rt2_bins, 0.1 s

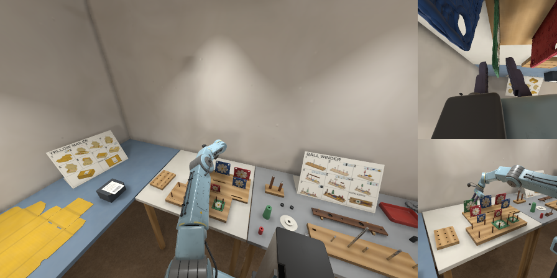R 279 -738 122, 50 -18 -85, 1 98 -20, 30. Base. Camera -29 99 818, 30 -82 -50, -94 -34 0

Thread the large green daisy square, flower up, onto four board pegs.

0 128 132 128 134 127 128 149 128 128 128
